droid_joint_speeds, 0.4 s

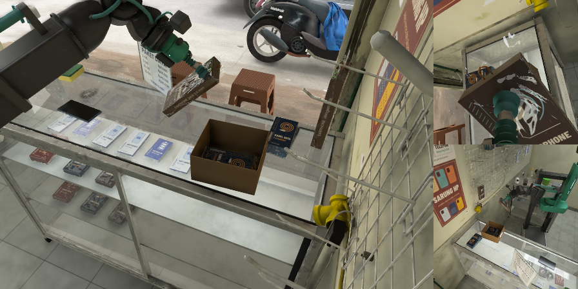R joints 46 110 78 98 -31 -73 -113, 483 -586 1285, 2 -74 -67, -91 26 -32, 0. Torso joints 691. Camera -67 -646 1607, 73 4 -68, 7 -100 2

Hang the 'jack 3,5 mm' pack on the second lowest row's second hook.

[0.19, 0.11, -0.006, -0.007, -0.42, -0.07, 0.21, 1.00, 0.000]
